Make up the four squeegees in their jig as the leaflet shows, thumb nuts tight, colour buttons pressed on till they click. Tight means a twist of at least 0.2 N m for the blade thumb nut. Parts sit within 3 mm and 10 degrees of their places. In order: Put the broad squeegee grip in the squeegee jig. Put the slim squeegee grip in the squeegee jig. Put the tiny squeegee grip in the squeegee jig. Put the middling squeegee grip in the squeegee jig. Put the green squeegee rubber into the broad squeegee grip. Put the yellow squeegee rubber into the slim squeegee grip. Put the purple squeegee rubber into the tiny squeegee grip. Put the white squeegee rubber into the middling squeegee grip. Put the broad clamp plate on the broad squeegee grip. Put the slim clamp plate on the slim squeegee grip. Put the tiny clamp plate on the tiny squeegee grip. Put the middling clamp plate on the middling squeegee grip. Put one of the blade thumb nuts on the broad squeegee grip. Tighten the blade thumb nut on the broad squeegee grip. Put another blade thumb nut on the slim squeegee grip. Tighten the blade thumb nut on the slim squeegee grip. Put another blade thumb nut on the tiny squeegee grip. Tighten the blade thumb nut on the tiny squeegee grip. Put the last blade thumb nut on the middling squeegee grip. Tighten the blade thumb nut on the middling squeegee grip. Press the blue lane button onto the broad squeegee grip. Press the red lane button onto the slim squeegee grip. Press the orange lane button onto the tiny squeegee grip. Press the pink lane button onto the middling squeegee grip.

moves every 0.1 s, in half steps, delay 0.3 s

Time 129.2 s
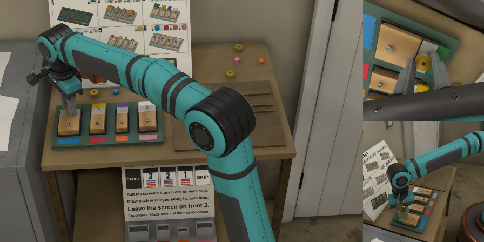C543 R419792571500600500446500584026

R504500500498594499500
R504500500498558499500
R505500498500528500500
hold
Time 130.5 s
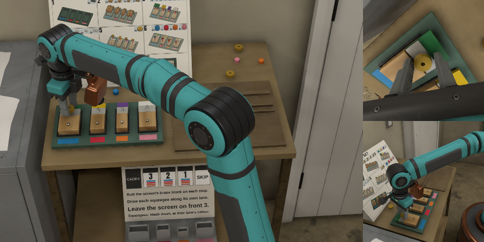C543 R419792571500600500535500593034

R503496499502380501500
R503496499502370501500
R503498499502368501500
R503498499500368500500
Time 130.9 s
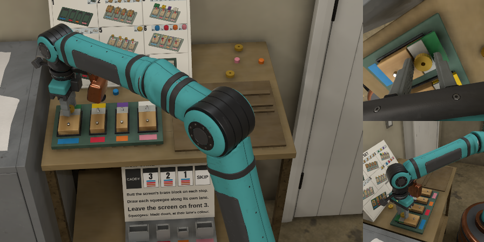C543 R419792571500600500523500597034

R503498499500368500500
R503496499500368500500
R503496499500368500500
R503496499502368501500
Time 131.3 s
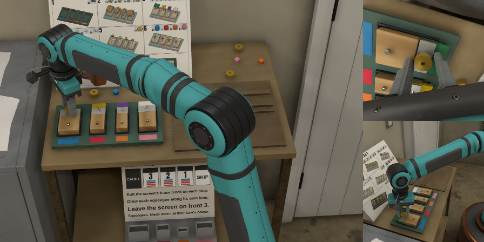C543 R419792571500600500439500579034

R503496499501368503500
R503496499499368502500
R503496499500370500500
R501498498500370500500
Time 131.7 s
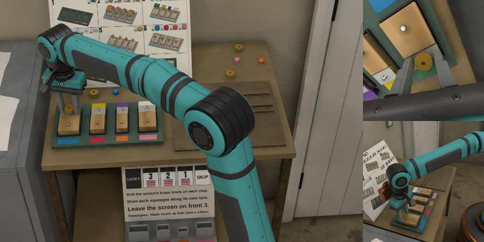C543 R419792571501600500401501511034

R501498498500368500500
R503496499499368502500
R503496499499368502500
R504496500499370502500
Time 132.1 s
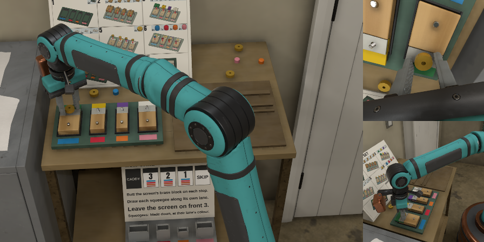C543 R419792571500600500423500436034

R503496499500368500500
R503498499500368500500
R503498499500368500500
R503498499500368500500
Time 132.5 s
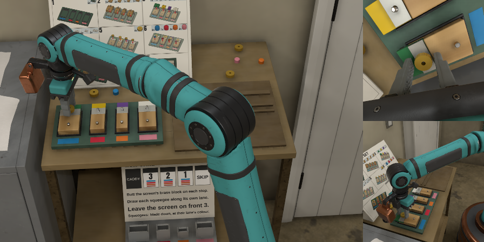C543 R419792571500600500492500400034

R503496499500368500500
R503496499500370500500
R503496499500384500500
R503496499500402500500
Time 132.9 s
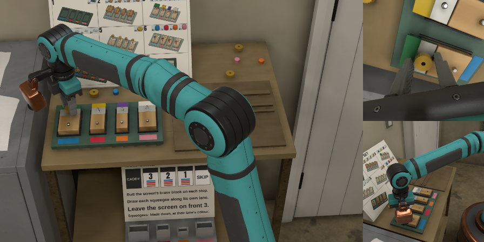C543 R419792571500600500559500419034

R503498499500436500500
R503498499500468500500
hold
hold
